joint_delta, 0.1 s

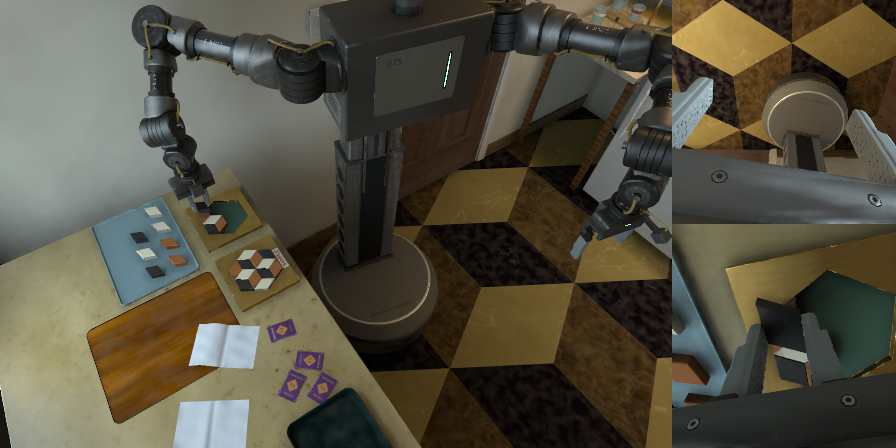R joints 83 138 -125 123 -53 -16 54, -14 -574 58, 0 0 -100, -24 97 0, 29. L joints 105 31 -114 90 -74 13 148, 571 272 205, 0 0 -100, 0 -100 0, 110. Torso joints 886. Base. Camera 947 -482 1108, -57 19 -80, 34 94 -2

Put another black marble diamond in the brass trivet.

R511499472541505464545489 L500500500500500500501500 B500500500
